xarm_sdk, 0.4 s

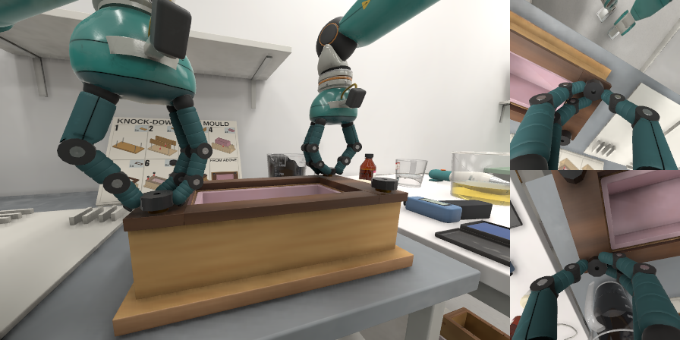R 556 -102 127, -2 -1 -100, -20 98 -1, 18, tips 0 -18 144, 12 13 145, -12 21 146. L 348 132 127, 0 1 -100, -74 67 1, 16, tips 0 17 144, 12 -21 146, -12 -12 145. Base. Head 7 9. Camera 196 11 174, 98 11 -15, 12 -99 0
right.set_servo_cartesian([556.0, -101.8, 127.3, -179.6, -1.1, -168.7])
right.set_gripper_position(118)
right.move_thumb(0.0, -17.9, 144.3)
right.move_index(11.5, 13.0, 144.5)
right.move_middle(-11.5, 20.5, 146.4)
left.set_servo_cartesian([348.0, 131.7, 127.3, 179.4, 0.6, -132.2])
left.set_gripper_position(107)
left.move_thumb(0.0, 16.8, 143.9)
left.move_index(11.5, -20.6, 146.4)
left.move_middle(-11.5, -11.5, 144.7)
base.move(0.0, 0.0, 0.0)
head.move(6.7, 8.6)

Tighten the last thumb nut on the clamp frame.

right.set_servo_cartesian([556.9, -101.6, 127.3, -179.6, -0.8, -175.4])
right.set_gripper_position(11)
right.move_thumb(0.0, 2.6, 134.9)
right.move_index(11.5, 3.3, 140.6)
right.move_middle(-11.5, -0.7, 138.4)
left.set_servo_cartesian([344.9, 128.5, 127.4, 179.2, 0.3, -132.8])
left.set_gripper_position(6)
left.move_thumb(0.0, -3.3, 134.3)
left.move_index(11.5, 2.6, 137.3)
left.move_middle(-11.5, -2.9, 140.8)
base.move(-0.2, -0.1, 0.0)
head.move(6.5, 8.6)
